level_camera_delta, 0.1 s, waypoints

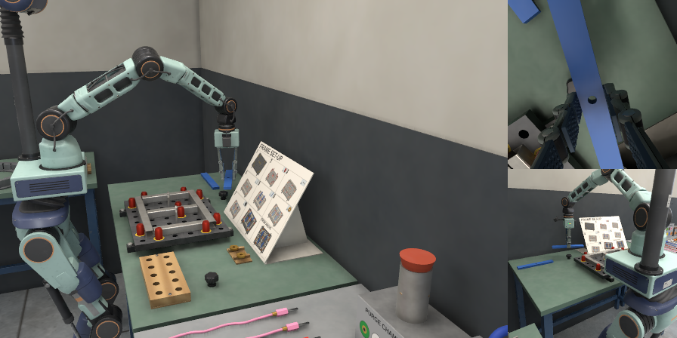R -105 551 1731, 1 100 0, 100 -1 2, 30. Base. Camera 1454, 0 29 96, 100 1 0

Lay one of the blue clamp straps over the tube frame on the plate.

R460480480500524501470 B501501500
